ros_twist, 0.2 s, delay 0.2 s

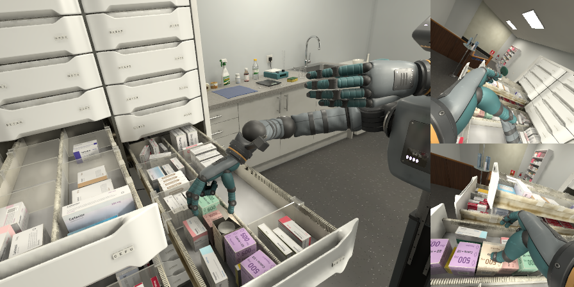R 622 -212 143, 30 29 -91, 93 -31 20, 74, tips 15 2 124, 24 92 126, 6 92 125, -10 40 66, -21 39 60. L 397 -94 443, 26 -95 -15, -96 -24 -15, 96, tips 15 12 123, 21 -106 124, 4 -106 125, -13 -107 122, -28 -104 102. Camera 817 248 561, -39 -81 -43, -88 47 -10

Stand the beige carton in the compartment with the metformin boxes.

right_twist: {linear: {x: 0.038, y: -0.002, z: -0.055}, angular: {x: 0.00, y: 0.00, z: 0.00}}
right_gripper: {position: 0.075}
right_thumb: {thumb_x: 0.000, thumb_y: 0.000, thumb_z: 0.000}
right_index: {index_x: 0.000, index_y: 0.000, index_z: 0.000}
right_middle: {middle_x: 0.000, middle_y: 0.000, middle_z: 0.000}
right_ring: {ring_x: 0.000, ring_y: 0.000, ring_z: 0.000}
right_little: {little_x: 0.000, little_y: 0.000, little_z: 0.000}
left_twist: {linear: {x: 0.000, y: 0.000, z: 0.000}, angular: {x: 0.00, y: 0.00, z: 0.00}}
left_gripper: {position: 0.096}
left_thumb: {thumb_x: 0.000, thumb_y: 0.000, thumb_z: 0.000}
left_index: {index_x: 0.000, index_y: 0.000, index_z: 0.000}
left_middle: {middle_x: 0.000, middle_y: 0.000, middle_z: 0.000}
left_ring: {ring_x: 0.000, ring_y: 0.000, ring_z: 0.000}
left_little: {little_x: 0.000, little_y: 0.000, little_z: 0.000}
